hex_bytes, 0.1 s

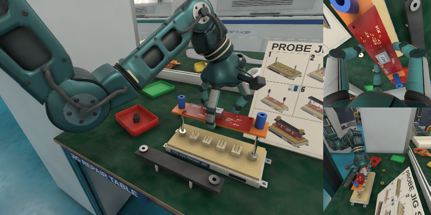R 128 276 392, 0 100 0, -100 0 4, 68, tips 0 -39 151, 42 24 153, -35 20 152. Base. Camera 408, -4 53 84, 100 8 0

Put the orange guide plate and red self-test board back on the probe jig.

807805804800800800A33800800800800800800800800800800800800
